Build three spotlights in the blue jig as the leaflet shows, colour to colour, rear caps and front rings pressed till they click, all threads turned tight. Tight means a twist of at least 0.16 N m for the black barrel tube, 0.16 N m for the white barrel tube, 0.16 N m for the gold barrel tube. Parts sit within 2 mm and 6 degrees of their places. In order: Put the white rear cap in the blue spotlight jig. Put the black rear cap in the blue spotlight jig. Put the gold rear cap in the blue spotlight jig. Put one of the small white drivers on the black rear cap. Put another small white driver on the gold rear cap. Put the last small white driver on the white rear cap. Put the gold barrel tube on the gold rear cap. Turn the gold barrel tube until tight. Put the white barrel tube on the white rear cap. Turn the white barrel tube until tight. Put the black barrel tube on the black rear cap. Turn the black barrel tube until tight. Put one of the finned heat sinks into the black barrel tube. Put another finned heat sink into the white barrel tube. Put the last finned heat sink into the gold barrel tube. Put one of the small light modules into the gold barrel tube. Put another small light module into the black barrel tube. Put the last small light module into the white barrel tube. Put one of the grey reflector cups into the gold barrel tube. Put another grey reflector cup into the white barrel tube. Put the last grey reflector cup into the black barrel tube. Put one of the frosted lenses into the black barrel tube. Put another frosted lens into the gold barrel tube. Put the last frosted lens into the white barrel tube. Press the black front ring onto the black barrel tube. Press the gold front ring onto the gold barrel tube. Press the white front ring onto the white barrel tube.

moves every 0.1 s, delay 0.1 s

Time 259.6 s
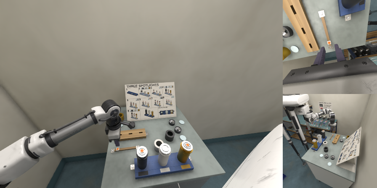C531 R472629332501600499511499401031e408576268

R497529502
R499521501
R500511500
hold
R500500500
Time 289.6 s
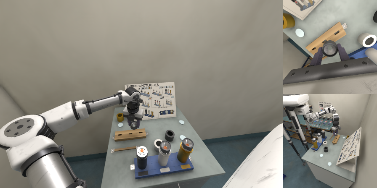C531 R494622353500600501596501474047e424560296

R514474452e495484481
R514475453e494495486
R513475453e494503491
R513478454
R513487458
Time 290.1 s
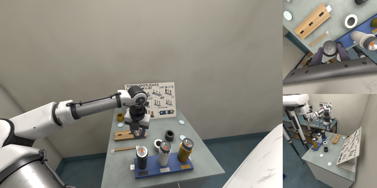C531 R501607325500600501596501474047e420554285

R511497464
R507509477
R503516490
R500512497
R500504499
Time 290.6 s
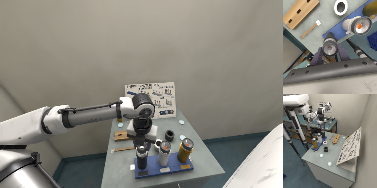C531 R505609312500600500596501474047e419555284

hold
hold
R500502500
R501505500
R501506500
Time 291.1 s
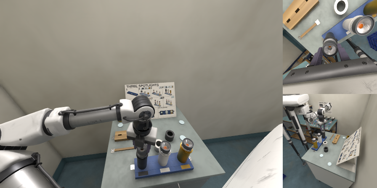C531 R505610312500600500596500474047e419555284

R500506500
R499506500
R500505500
R500503500
hold
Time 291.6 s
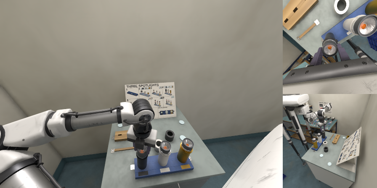C531 R505613312500600500596500474047e419556285

hold
R500501500499500500515
hold
R500501500500500500500
hold
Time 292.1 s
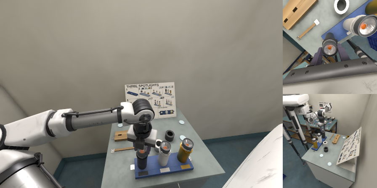C531 R505613312500600500596500474054e419556285

hold
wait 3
R500487500e501492496
R499474501
R496469510
R491473521
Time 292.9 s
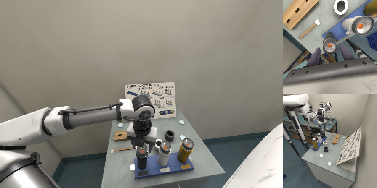C531 R505607312500600500596500474062e419553283

R482491532
R473511539e493515498
R471523541e493518500
R473527541e495519504
R474529541e497519506
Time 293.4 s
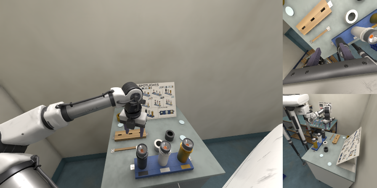C531 R494606329500600500596500474062e417558283

R474529542e499518508
R474529542e500519510
R475529542e501518511
R475529541e503516512
R475529541e504517513
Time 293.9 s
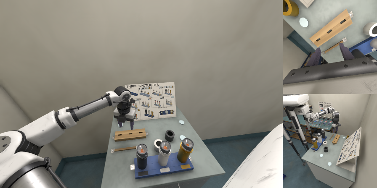C531 R481621352500600499596499474062e417568288

R474529541e506516515
R475529540
R478527536
R482525530
R488522521
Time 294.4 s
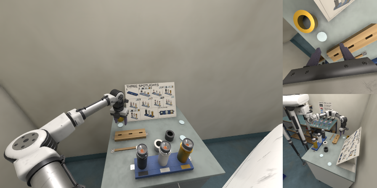C531 R468636373501600499596499474062e420577296

R493519513
R497512506
hold
hold
R500500500
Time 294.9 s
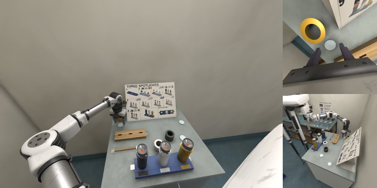C531 R464644380500600500596500473062e422582299

R500502500500500500493
R501508500e500500500
R501514501
R501513501
R501509500
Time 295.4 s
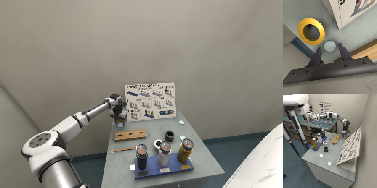C531 R464648380500600500596500473055e422584300

R500504500
hold
hold
R500500500500500500460
R500500500500500500460
R500499500500500500460
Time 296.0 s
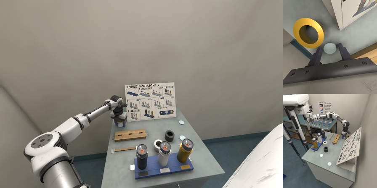C531 R464650380500600500596500473055e422585300

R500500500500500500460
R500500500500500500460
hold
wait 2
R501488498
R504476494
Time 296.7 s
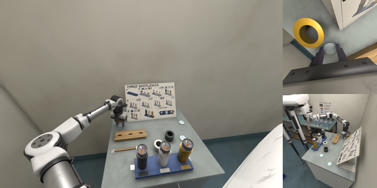C531 R464650380500600500596500473039e422585300

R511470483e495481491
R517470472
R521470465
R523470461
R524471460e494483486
